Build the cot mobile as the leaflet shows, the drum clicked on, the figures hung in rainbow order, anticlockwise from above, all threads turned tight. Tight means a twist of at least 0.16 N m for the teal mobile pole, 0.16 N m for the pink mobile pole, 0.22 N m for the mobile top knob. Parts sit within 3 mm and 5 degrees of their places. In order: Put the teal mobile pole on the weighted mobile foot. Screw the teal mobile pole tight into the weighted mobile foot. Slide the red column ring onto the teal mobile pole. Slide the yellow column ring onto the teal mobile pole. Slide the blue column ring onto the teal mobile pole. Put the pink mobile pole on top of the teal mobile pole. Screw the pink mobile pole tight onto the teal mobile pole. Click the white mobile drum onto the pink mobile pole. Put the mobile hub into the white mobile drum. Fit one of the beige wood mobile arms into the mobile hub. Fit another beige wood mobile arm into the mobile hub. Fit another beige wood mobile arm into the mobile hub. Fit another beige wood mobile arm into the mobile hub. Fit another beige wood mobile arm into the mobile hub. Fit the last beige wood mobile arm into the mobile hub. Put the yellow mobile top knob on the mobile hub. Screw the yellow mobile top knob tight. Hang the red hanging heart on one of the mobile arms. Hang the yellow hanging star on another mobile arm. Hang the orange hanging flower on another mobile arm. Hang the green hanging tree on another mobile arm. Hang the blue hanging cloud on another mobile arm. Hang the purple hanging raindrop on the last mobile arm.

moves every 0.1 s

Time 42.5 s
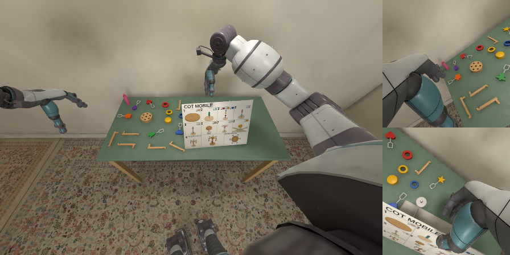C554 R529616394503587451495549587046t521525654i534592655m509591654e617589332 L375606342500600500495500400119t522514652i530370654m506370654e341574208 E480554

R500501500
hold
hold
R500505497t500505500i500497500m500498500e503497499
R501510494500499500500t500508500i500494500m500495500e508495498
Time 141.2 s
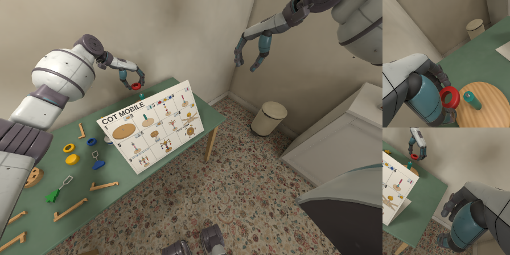C554 R559569378500600500432500574038t521529653i534587654m509587654e663544292 L420618413500600500423500436049t522477653i534406655m509409654e389574289 E480554

L511504487
L516509481
L516512482499500500500
L511517488
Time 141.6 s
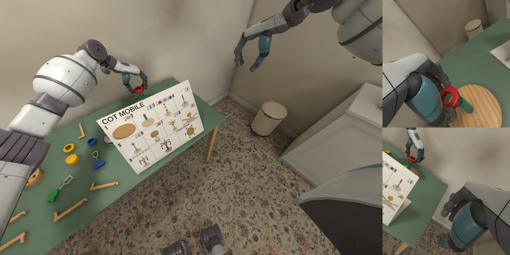C554 R559569378500600500432500574038t521529653i534587654m509587654e663544292 L426621407500600500423500436049t522477653i534406655m509409654e385579284 E480554

L504517495e499506495
L501514499500500500500
L500510500
L500506500
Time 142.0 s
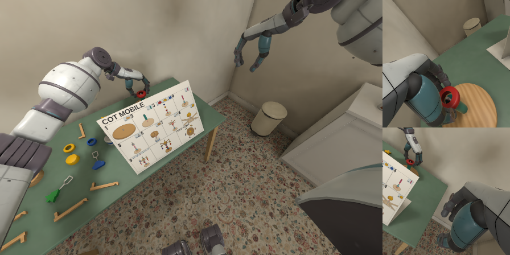C554 R559569378500600500432500574038t521529653i534587654m509587654e663544292 L427627406500600499423499436049t522477653i534407655m509409654e385582283 E480554

L500504500
hold
hold
hold
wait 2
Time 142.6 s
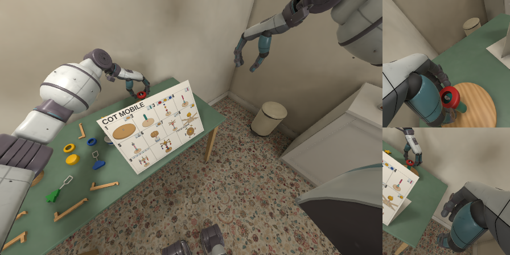C554 R559569378500600500432500574038t521529653i534587654m509587654e663544292 L427628406500600499423500436049t522477653i534407655m509409654e385582283 E480554

L500509500t502474494i499515497m500511497
L500519500t502466491i498519496m500514496
L500531500
L500535501t503466491i498520496m499515496
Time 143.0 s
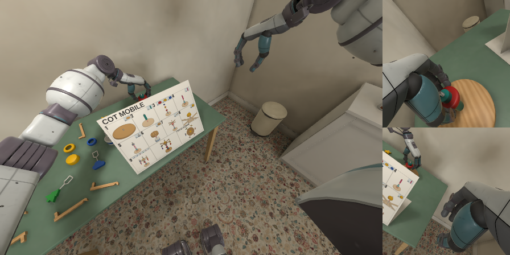C554 R559569378500600500432500574038t521529653i534587654m509587654e663544292 L427636406500600499423500436048t521476653i534407655m509409654e387585282 E480554

L500537500i498519496
L500533500t504469492m499514496
L500523500t504471493i498517497m500512497
L500513500t503479496i498512498m500509498e501502501
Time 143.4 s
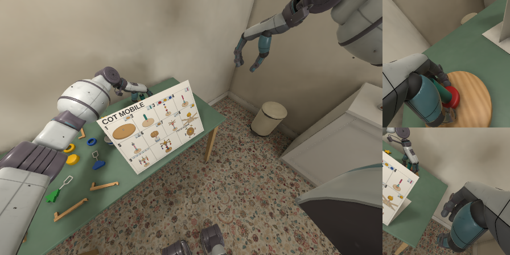C554 R559569378500600500432500574038t521529653i534587654m509587654e663544292 L427648406500600499423500436048t521476653i535407655m509409654e390590282 E480554

L500505501t501493499i499504499m500503499
L500503500t499500500i500499500m500499500
Lt499500500
L500500500t499500500i500499500m500499500
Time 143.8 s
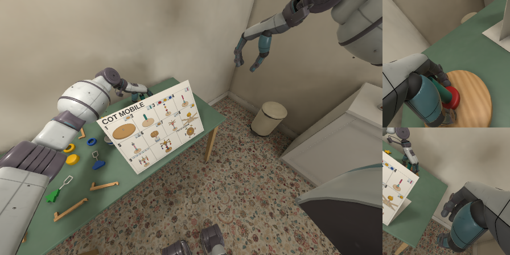C554 R559569378500600500432500574038t521529653i534587654m509587654e663544292 L426649406500600500423500436052t520479653i535406655m508408654e390590282 E480554

L500499500i500499500m500499500
L500498500t500502500i500497500m500497500
L500493500t501506500i500493500m500493500
L500485500t501507500i499493500m500493500
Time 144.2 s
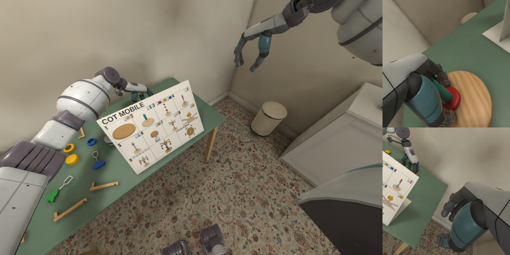C554 R559569378500600500432500574038t521529653i534587654m509587654e663544292 L427648406500600499423500436057t520481653i535402655m508404654e390590282 E480554

L500470500t501504500i499496500
L500457500i499500500
L498448498
L495448495t500499500i500502500m501501500e485478499
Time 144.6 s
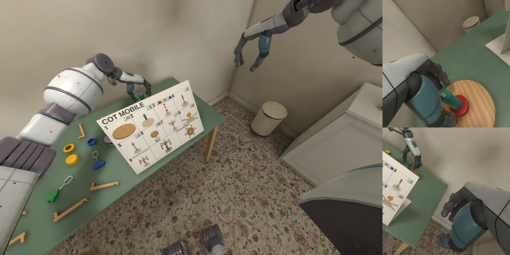C554 R559569378500600500432500574038t521529653i534587654m509587654e663544292 L426630406500600500423500436065t521485653i534399655m509400654e386584282 E480554

L484454487
L474465479
L463477470
L457486465
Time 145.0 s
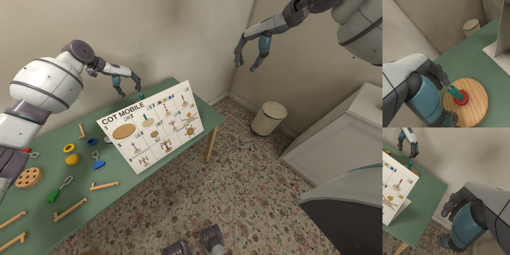C554 R559569378500600500432500574038t521529653i534587654m509587654e663543292 L415616396499600500423500436063t521484653i534400655m509401654e376579276 E480554

L454493463500500499500e468499462
L453498463e470499461
L454503463e473500461
L454508463e476502461
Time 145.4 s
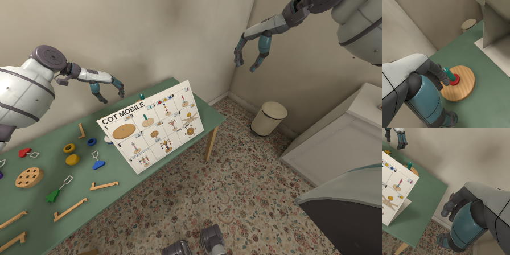C554 R559569378500600500432500574038t521529653i534587654m509587654e663543292 L396616381500600501423501436063t521484653i534400655m509401654e364579260 E480554

L454512464500500500500e478502461
L454515464
L455517464
L456520465
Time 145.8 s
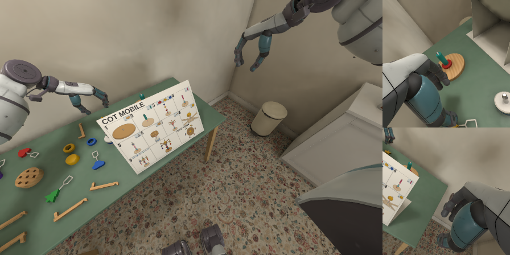C554 R559569378500600500432500574038t521529653i534587654m509587654e663543292 L378622367500600501423501436063t521484653i534400655m509401654e356580244 E480554

L457522465500500500500
L457522466e488499466
L457523466
L457522466
